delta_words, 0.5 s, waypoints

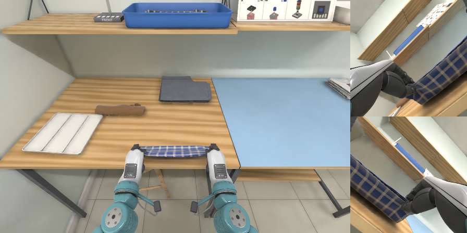R 119 480 326, 0 59 80, 0 -80 59, 0, tips 14 37 126, 19 51 126, 5 51 126. L -118 478 325, -1 60 80, 0 80 -60, 0, tips 15 -37 125, 23 -50 126, 4 -48 126. Base. Head 0 43. Camera 1330, 0 68 73, 100 0 0

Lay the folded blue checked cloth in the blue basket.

R up 32 away 19 tipnear 6t502521493i501488495m500494497 L up 30 away 18 tipnear 5t501481493i497512495m501506497 B500500500
